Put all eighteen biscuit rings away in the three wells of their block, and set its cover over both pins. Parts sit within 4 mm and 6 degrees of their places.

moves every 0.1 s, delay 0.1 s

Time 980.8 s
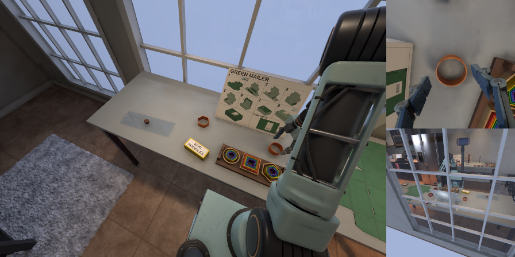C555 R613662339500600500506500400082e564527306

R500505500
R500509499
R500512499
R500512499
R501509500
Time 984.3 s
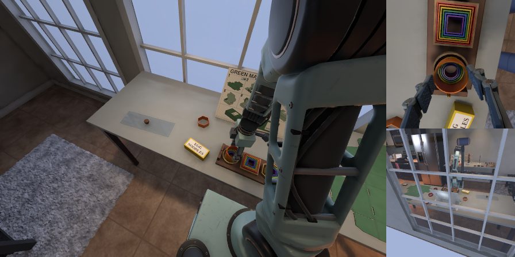C555 R550655326500600500491500400065e529510285

hold
R499502500
R498505500
R499509500
R500512500
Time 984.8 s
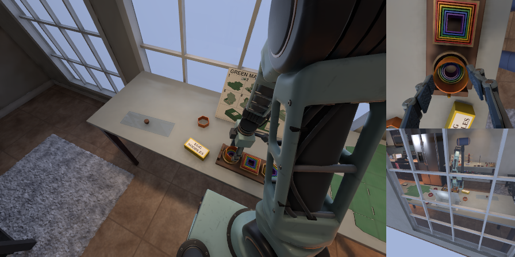C555 R550657326500600500491500400065e529511287

R500514500
R500515500
R500513500
R500509500
R500505500
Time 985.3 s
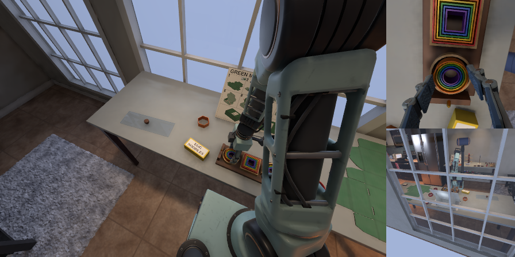C555 R550664326500600500491500400065e531515293

hold
hold
R500501500500500500517
hold
hold
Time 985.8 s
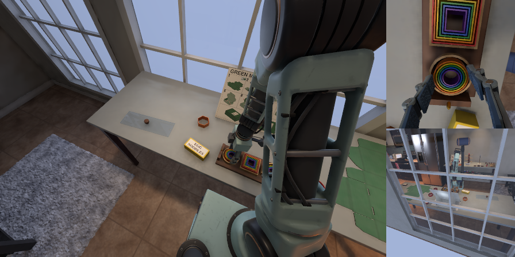C555 R550664326500600500491500400074e531515294

hold
hold
hold
R500494501500498500500
R499485502500494500500
R493480512500491500500
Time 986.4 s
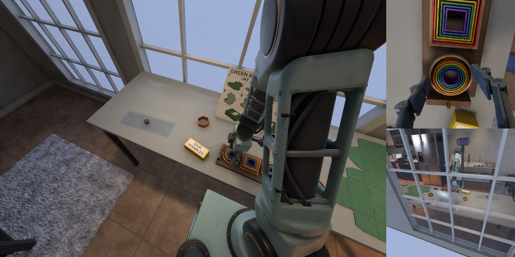C555 R550663326500600500493500400082e531513291

R486482526500489500500
R479487538500488500500
R475493544500488500500
R474498546500488500500
R474500546500487500500
